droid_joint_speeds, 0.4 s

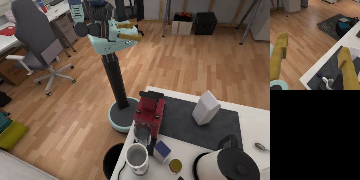R joints 39 21 143 55 83 18, 233 94 445, 10 96 -28, 99 -13 -8, 100. Torso joints 880. Camera 768 -126 726, -61 21 -77, 42 90 -9

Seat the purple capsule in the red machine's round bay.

[-0.01, 0.02, 0.00, 0.01, -0.01, -0.02, 0.00, -0.090]
